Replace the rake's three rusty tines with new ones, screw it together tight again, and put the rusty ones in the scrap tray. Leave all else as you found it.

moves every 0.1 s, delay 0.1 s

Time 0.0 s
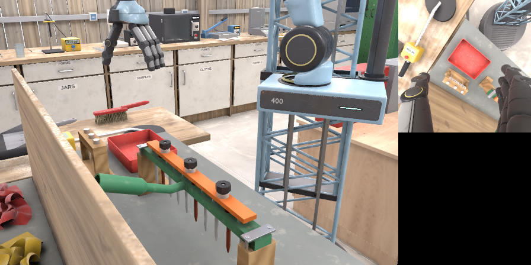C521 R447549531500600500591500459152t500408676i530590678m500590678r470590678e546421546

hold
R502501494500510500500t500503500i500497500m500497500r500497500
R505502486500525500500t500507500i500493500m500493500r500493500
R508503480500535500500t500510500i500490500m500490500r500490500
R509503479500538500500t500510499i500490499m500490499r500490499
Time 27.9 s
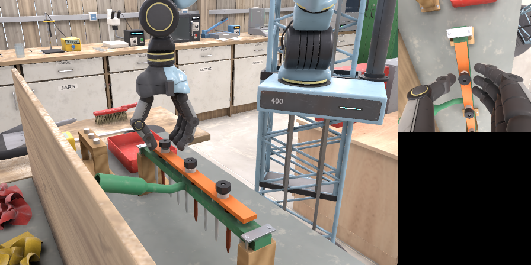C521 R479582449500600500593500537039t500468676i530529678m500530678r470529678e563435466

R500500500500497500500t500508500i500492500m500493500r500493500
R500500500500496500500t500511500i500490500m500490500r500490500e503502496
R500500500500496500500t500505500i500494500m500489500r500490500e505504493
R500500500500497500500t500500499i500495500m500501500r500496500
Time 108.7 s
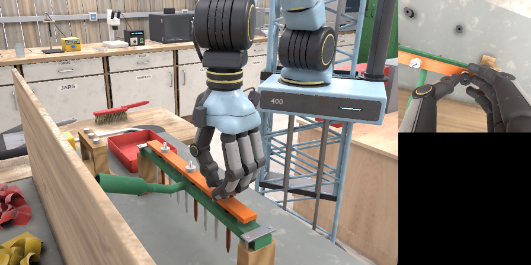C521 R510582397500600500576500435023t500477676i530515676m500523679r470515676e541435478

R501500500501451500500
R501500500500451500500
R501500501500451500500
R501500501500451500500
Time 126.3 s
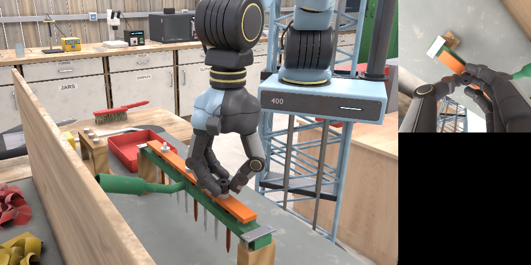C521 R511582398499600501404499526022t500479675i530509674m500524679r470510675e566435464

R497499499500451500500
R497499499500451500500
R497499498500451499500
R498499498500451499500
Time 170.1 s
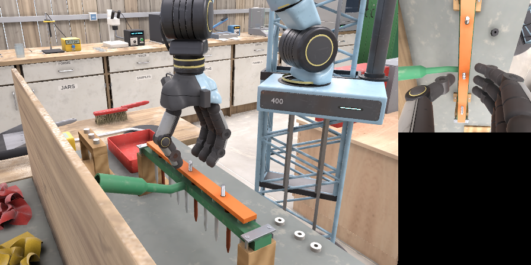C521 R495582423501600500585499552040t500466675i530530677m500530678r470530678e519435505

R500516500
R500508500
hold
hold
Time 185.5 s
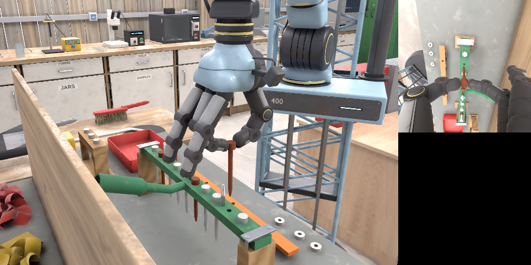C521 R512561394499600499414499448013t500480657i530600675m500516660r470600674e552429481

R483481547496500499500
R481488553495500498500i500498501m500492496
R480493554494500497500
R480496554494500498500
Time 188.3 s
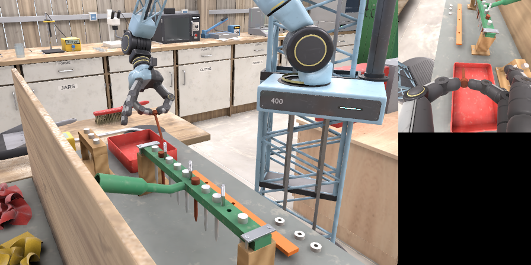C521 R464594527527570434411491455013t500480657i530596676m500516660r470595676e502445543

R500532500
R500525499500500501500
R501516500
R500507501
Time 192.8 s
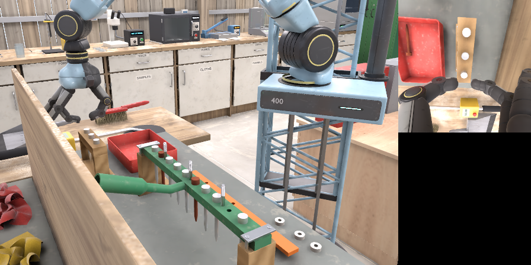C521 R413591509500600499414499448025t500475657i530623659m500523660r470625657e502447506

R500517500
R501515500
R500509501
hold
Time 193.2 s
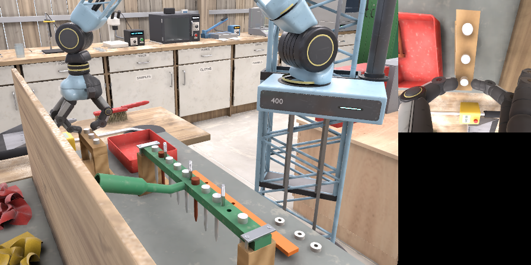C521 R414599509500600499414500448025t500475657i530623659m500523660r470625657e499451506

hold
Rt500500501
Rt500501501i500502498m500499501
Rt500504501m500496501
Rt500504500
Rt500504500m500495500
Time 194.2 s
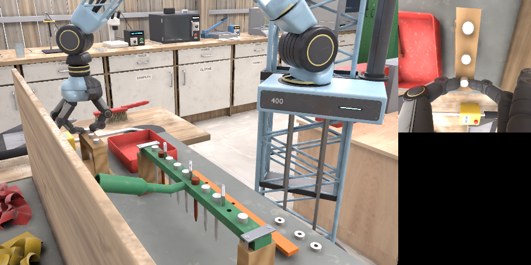C521 R413600509500600499414499448015t500479658i530621660m500517660r470625657e498451506

Rt500502498i500498502m500494496r500494505
Rt500503498i500494505r500491508
Rt500504498i500492506m500493497r500492506
Rt500503499i500491506m500495498r500494504
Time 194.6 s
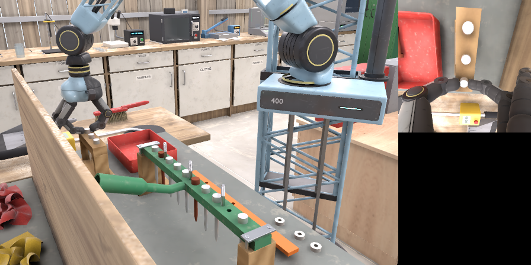C521 R413600509500600499414499448014t500479657i530618663m500516659r470616665e498451506

R500498500t500502500i500494504m500497499r500495503
R500490500t500501500i500495503m500498500r500496503
R500480500i500496503r500497502
R501467500i500497502r500499501
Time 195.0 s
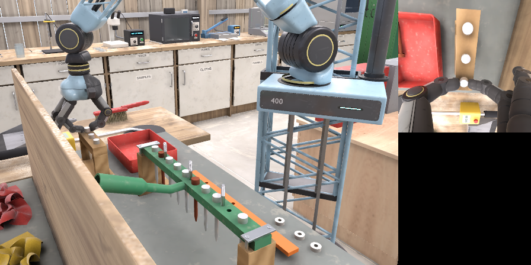C521 R413597509500600499414499448014t500479657i530609669m500516660r470609669e499450506

R501458500t500503499i500499500m500496498r500502498
R500454499m500495498r500501499
R500454499i500498501m500494497r500499500
R501454499501500499500t500504499i500493504r500494503
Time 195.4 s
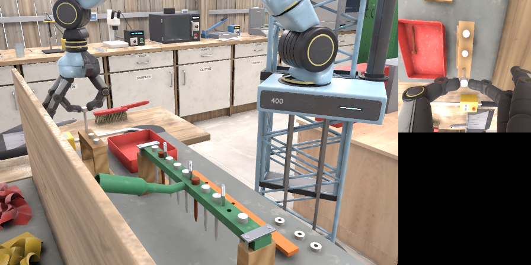C521 R413580509499600499414499448014t500479657i530607670m500516660r470609669e507443507

R502454498i500492504m500493497r500493504
R510456489t500505498i500493503r500492505
R520461478i500494503m500492496r500492504
R528469467r500495502
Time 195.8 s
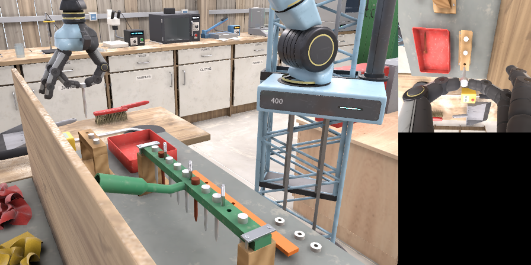C521 R416561506500600500414500448013t500480657i530598674m500516660r470601674e516436508

R533478462r500497501
R534485459r500497501
R536489458
R537491457
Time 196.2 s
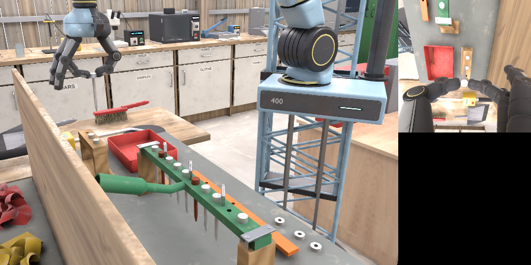C521 R430553490499600500414500448013t500480657i530595676m500516660r470596676e530429506

R537493457t500503499i500499500m500494498
R536495457i500502499m500495498r500502499
R536496458t500502499i500506497m500496498r500506497
R536497458i500508496r500508496
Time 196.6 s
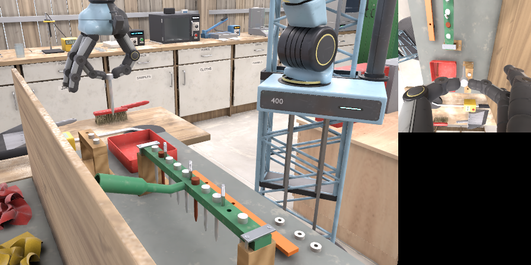C521 R445550472499600500414500448013t500480658i530596676m500516660r470595676e541425504

R537498457i500508496r500508496
R537499457i500506497r500506497
R537499457i500504498r500504498
R536499458
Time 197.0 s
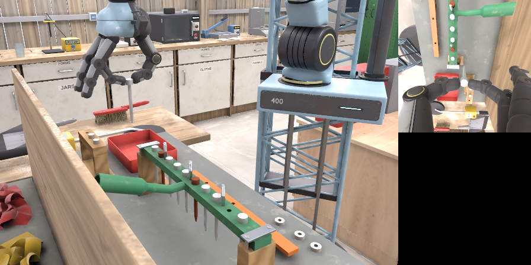C521 R461549454499600501414500448013t500479658i530605671m500516660r470604671e549423502

R537500457r500502499
R537501457
R536501457
R536502458
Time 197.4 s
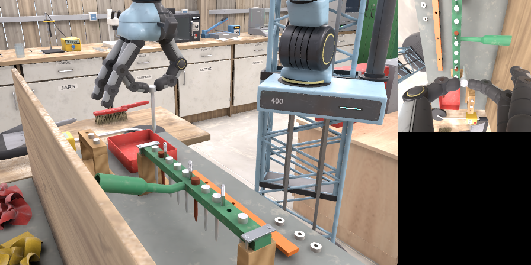C521 R476549436500600501414500448013t500479658i530606671m500516660r470607670e554422499

R536503458
R537503458
R537504457
R536505457
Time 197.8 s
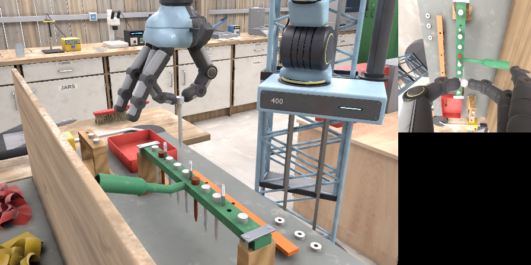C521 R491551418500600501414500448013t500479658i530606671m500516660r470607670e558423494

R536507457
R536511459
R534514461
R526521470
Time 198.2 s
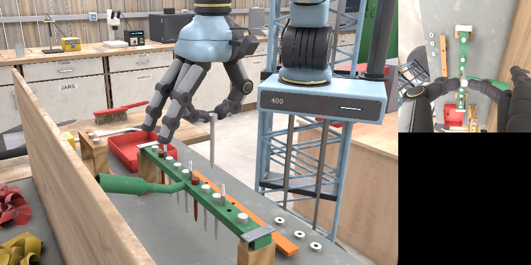C521 R506554400500600501414500448013t500479658i530606671m500516660r470607670e560426485

R516526481
R507526492t500503499i500499500m500494497r500499501
R502521497i500497501r500496502
R500513500t500504499i500495503m500493497r500494503
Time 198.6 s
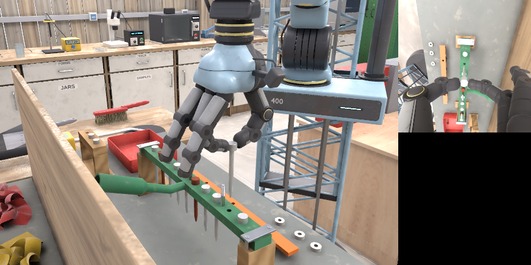C521 R513565393500600501414500448013t500479658i530605671m500516660r470606671e559429477

R499505501499500500500t500503499i500493504m500494497r500494503
Rt500502499i500497502m500496498
Ri500502499r500501499
Ri500505497r500504498
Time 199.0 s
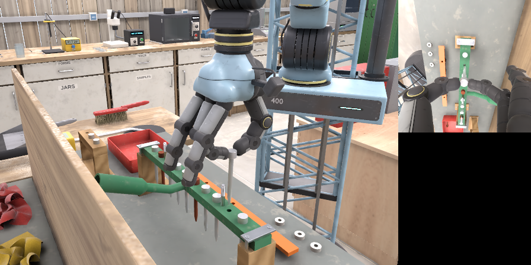C521 R512567393500600500414500448013t500479658i530600674m500516660r470600674e559430476

R500504501i500506497r500505497
R501509502
R501512501i500503498r500503498
R500512500
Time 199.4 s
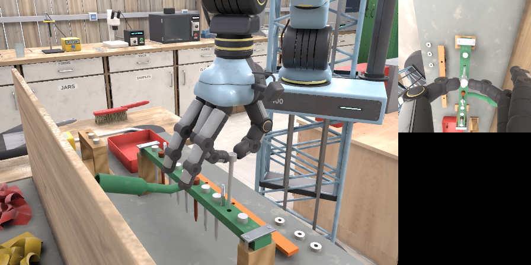C521 R513570394500600500414500448013t500479658i530606671m500516660r470605671e558431475

R500513500
R499514501
R499520500
R499527500
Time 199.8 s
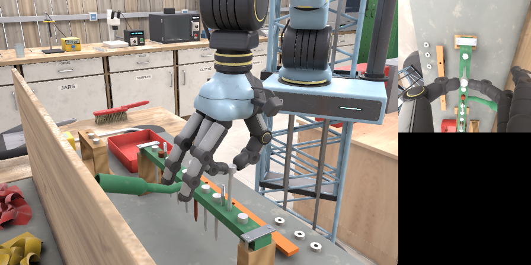C521 R512575394500600500414500448013t500479658i530607670m500516660r470606670e557432472

R500534500
R499535499
R499531500t500503499i500499501m500495497r500499501
R500524500i500496502m500494497r500496502
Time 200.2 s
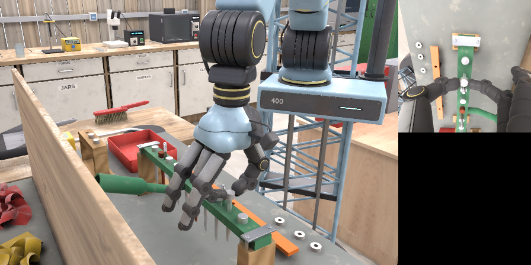C521 R512589393500600500414500448013t500479658i530607670m500516660r470606670e554437465

R500512500t500504498i500493504m500493496r500494504
R500504500i500493504m500494497r500493504
Rt500502499i500496502m500496498r500497502
Ri500502499r500502499
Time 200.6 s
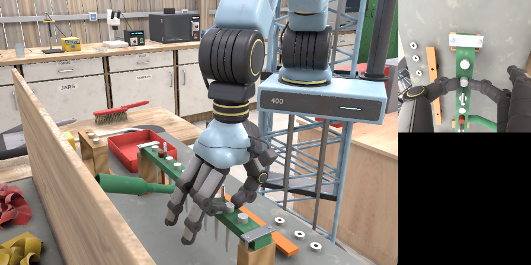C521 R512594393500600500414500448013t500479658i530600674m500516660r470600674e552440462

Rm500497499
Rt500501500i500501499m500499500r500501500
Rt500499500i500498501m500500499r500498501
Rm500500499
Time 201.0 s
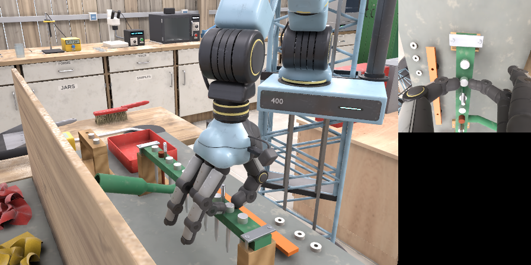C521 R512594393500600500414500448014t500479658i530601673m500517661r470602673e552440462

Rm500500499
Rt500499500m500501500
Rt500497500m500503500
Rt500495500i500507496m500507500r500507496
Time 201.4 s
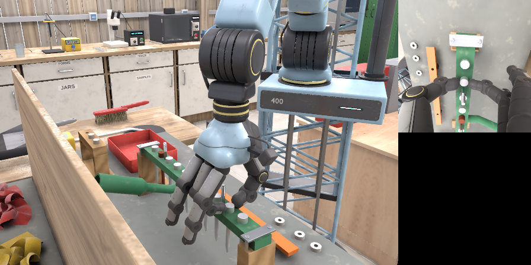C521 R512594393500600500414500448017t500478658i530600674m500518660r470600674e552440462

Rt500496500i500515491m500505500r500516490
Rt500499500i500516490r500518489
R500499500i500515490r500515490
R500490501i500511492r500510492
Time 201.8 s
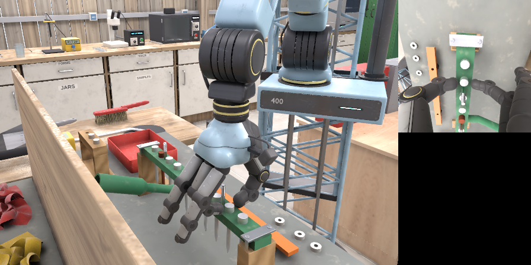C521 R512594393500600500414500448026t500474658i530615665m500523660r470617664e552440462

R500480501i500507494
R500470500r500504496
R500465501i500503497r500505496
R495464509500495500500i500505496
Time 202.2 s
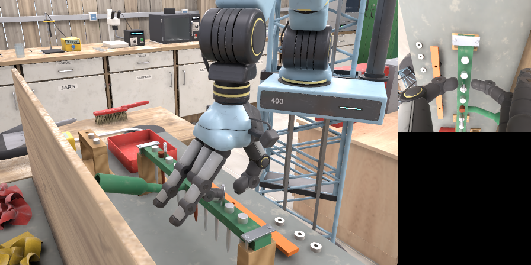C521 R512585393500600500414499448025t500475658i530621661m500523660r470621660e554437466

R488466519500489500500r500503497
R479477533500484500500i500503497
R474490543501482500500
R472503546501481500500
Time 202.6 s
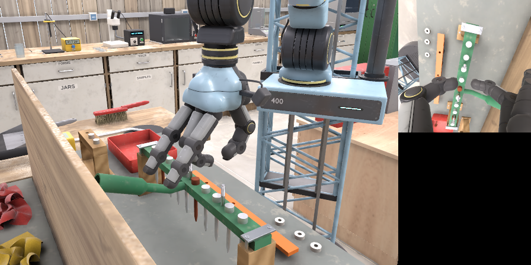C521 R506573403499600499425499434025t500475658i530625657m500523660r470625657e555430477

R474512542501482500500
R483518529501487500500
R492519514500492500500
R498513503500496500500
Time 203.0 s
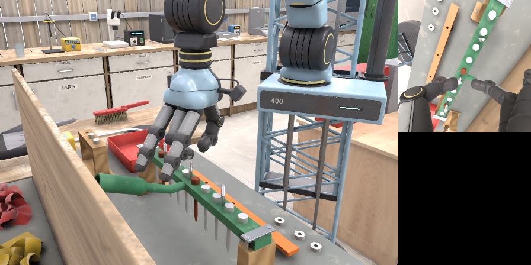C521 R497578418500600500441499419025t500475658i530625657m500523660r470625657e550428485

R499506500
R500501500
hold
R501501500
R500508500
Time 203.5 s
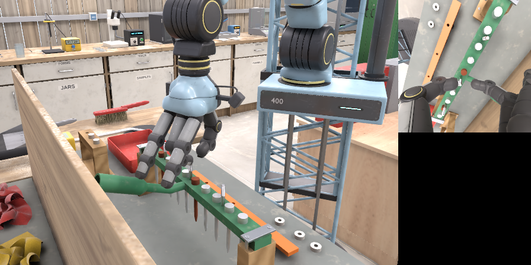C521 R497581419500600500443499418025t500475658i530625657m500523660r470625657e548429483

R500517501
R500524501
R500525500
R500521500
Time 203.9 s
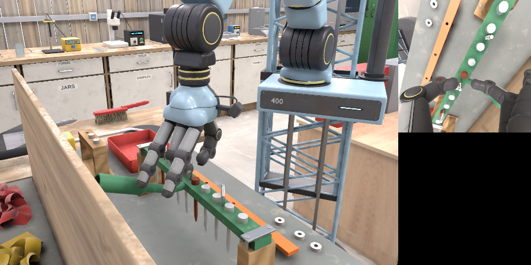C521 R497587419500600500443500418025t500475658i530625657m500523660r470625657e545432480

R500516500
R500509500
hold
hold
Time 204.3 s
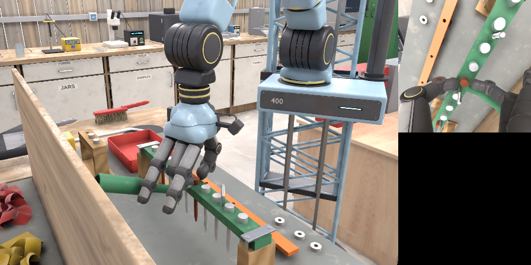C521 R497594419500600500443500418025t500475658i530625657m500523660r470625657e543435476

R500500500
Rt500501500m500498500
Rt500505500m500495500
Rm500495500
Rt500504500m500495500
Rt500503500m500495500
